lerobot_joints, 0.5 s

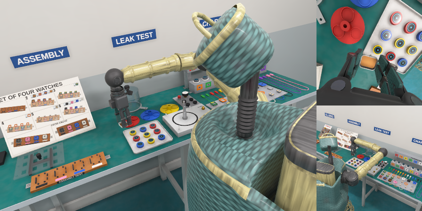R joints 104 29 88 105 103 92 -8, 683 15 866, 0 0 -100, -99 11 0, 45. Torso joints 413. Base. Camera -188 453 1459, 70 -53 -49, -65 -75 -11
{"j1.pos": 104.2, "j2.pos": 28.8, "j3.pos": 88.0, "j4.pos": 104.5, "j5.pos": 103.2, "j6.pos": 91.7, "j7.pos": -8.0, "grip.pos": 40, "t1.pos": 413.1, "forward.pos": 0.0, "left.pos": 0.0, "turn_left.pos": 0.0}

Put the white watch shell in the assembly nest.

{"j1.pos": 104.2, "j2.pos": 29.0, "j3.pos": 88.0, "j4.pos": 104.7, "j5.pos": 103.1, "j6.pos": 91.6, "j7.pos": -8.0, "grip.pos": 37, "t1.pos": 413.1, "forward.pos": -0.2, "left.pos": 0.0, "turn_left.pos": 11.2}
